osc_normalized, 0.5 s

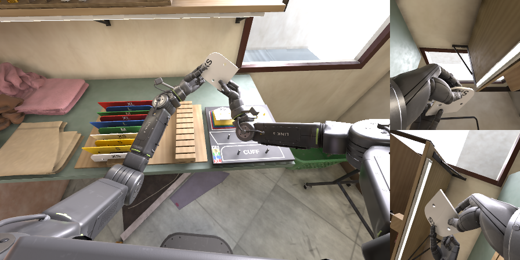R 622 -54 257, 35 82 45, 92 -40 3, 0, tips 15 36 104, 18 48 106, 1 43 104, -10 39 101, -23 42 92. L 648 11 297, 2 -73 68, -94 21 26, 3, tips 11 -30 105, 20 -46 106, 5 -47 105, -8 -36 47, -18 -35 42. Base. Head 4 51. Camera 131 5 582, 63 5 -78, 8 -100 0

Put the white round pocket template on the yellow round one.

[0.000, 0.000, 0.000, 0.000, 0.000, 0.000, 1.00, -0.009, -0.004, -0.001, 0.000, 0.000, 0.000, 0.000, 0.000, 0.000, 0.000, 0.000, 0.000, 0.000, 0.000, 0.000, 0.000, 0.000, 0.000, 0.000, 0.000, 0.000, 0.64, 0.010, 0.032, 0.000, 0.000, -0.032, 0.000, -0.001, -0.033, 0.000, 0.001, 0.005, 0.031, -0.001, 0.015, 0.037, 0.000, 0.000, 0.000, 0.000, 0.000]
